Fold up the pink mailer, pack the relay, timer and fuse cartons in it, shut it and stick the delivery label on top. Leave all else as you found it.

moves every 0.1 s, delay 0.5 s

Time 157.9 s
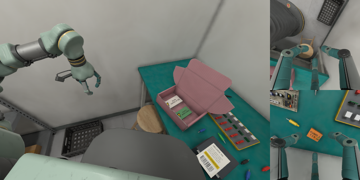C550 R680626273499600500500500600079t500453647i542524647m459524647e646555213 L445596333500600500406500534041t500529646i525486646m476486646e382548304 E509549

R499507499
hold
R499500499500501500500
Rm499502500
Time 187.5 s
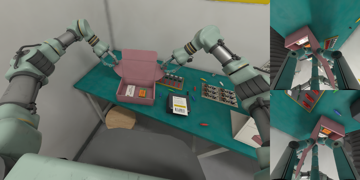C550 R545596372442581512476497403011t500486646i513507647m489506647e603565300 L469596385559581493510502599012t500512647i513492647m487492647e410555322 E509549

Rt500505498i494496496m507497496 Lt500491496i491505495m509506494
Rt500512495i485492490m516492490 Lt500483492i482510489m516510487
Rt500518491i478488483m524487482 Lt500478488i477514483m522514480
Rt500518490i477488482m525487480 Li479513485
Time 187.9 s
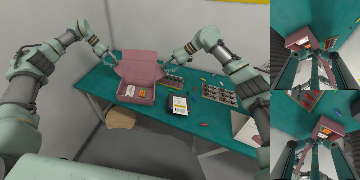C550 R545596372442581512476497403005t500484646i508505647m494503647e603565300 L469596385559581493510502599007t500511647i510494647m491494648e410555322 E509549

Lt500481489m521515483
Rm524487481
hold
hold
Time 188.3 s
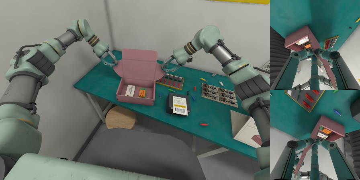C550 R545596372442581512476497403000t500487646i506502646m495502647e603565300 L469596385559581493510502599000t500509646i506495645m495495646e410555322 E509549

R499498494495510502500 L500498492495490500500
R496498489489520504500 L501498487489480500500
R493498486485528506500 L502498482484472500500
R491498485483529506500 L503498481482470499500
R490498486482529507500 L506498481481470499500
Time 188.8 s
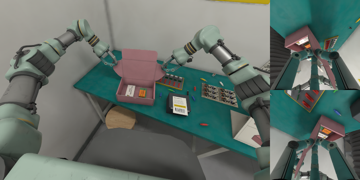C550 R545596372442581512476497403000t500488645i506502646m496502646e603565300 L469596385559581493510502599000t500508646i506495645m495495646e410555322 E509549

R488498488481528508500 L509498483480471498500
R486499489481528509500 L512499484479472498500
R484499490480527509500 L514499485478472497500
R483500490480527509500 L516501485477473497500
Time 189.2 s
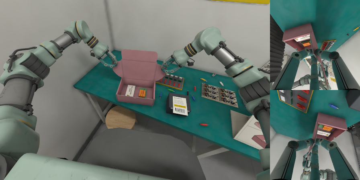C550 R543595369442580516452482414000t500488645i507500646m497502646e607565297 L469596381560580497483516597000t500508646i507496645m496494646e404557319 E509549

R484501491480527510500 L516501486477473497500
R486503492480527510500t500515492e501497500 L515501487477473497500i478513483m519516483
R487503493479526510500e500495501 L515502488476473497500
R488504493478526510500 L514503490476474497500
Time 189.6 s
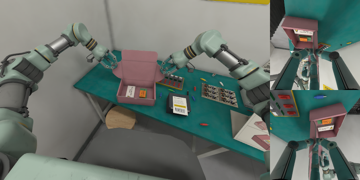C550 R540595365441579518429460441000t500488645i507501646m497503646e611564295 L470595376562579500452538579000t500508646i507497645m497493646e399560316 E509549

R488505493478525510500 L513503490476474497500
R488506492479524510500i475488481 L513504489476476497500t500484491i478514484m513519486
R488507490482521509500 L513505487479479496500t500486493i479512486m508519490
R490510484490513506500i473487480m515477483 L509508482487486496500t500485492i477513484m506521491
